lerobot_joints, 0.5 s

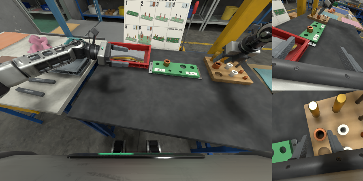R joints 95 73 -100 87 -100 61 27, 533 -466 893, 45 -7 -89, -17 -99 0, 47. L joints 67 46 -78 86 -27 46 -86, 504 51 938, 7 -98 -21, -100 -7 0, 110. Torso joints 343. Base. Head 0 55. Camera 112 0 1205, 57 0 -82, 0 -100 0
{"right_j1.pos": 95.3, "right_j2.pos": 72.8, "right_j3.pos": -99.9, "right_j4.pos": 87.1, "right_j5.pos": -100.1, "right_j6.pos": 60.7, "right_j7.pos": 27.2, "right_grip.pos": 43, "left_j1.pos": 67.4, "left_j2.pos": 45.8, "left_j3.pos": -78.2, "left_j4.pos": 86.3, "left_j5.pos": -26.7, "left_j6.pos": 45.9, "left_j7.pos": -86.2, "left_grip.pos": 100, "t1.pos": 343.0, "forward.pos": 0.0, "left.pos": 0.0, "turn_left.pos": 0.0, "pan.pos": 0.0, "tilt.pos": 54.9}

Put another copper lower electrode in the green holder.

{"right_j1.pos": 94.0, "right_j2.pos": 72.9, "right_j3.pos": -100.2, "right_j4.pos": 86.4, "right_j5.pos": -100.2, "right_j6.pos": 59.2, "right_j7.pos": 26.8, "right_grip.pos": 43, "left_j1.pos": 67.4, "left_j2.pos": 45.7, "left_j3.pos": -78.3, "left_j4.pos": 86.3, "left_j5.pos": -26.7, "left_j6.pos": 45.9, "left_j7.pos": -86.2, "left_grip.pos": 100, "t1.pos": 343.0, "forward.pos": 0.0, "left.pos": 0.0, "turn_left.pos": 0.0, "pan.pos": 0.0, "tilt.pos": 54.9}
